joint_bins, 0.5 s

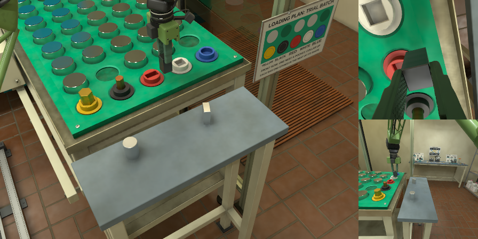R joints -3 42 83 0 55 31, 954 53 127, -1 0 -100, -46 -89 1, 30. Torso joints 625. Base. Camera 265 -464 755, 57 39 -72, 54 -84 -4

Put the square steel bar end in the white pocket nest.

128 153 78 129 152 123 0 128 128 128 128
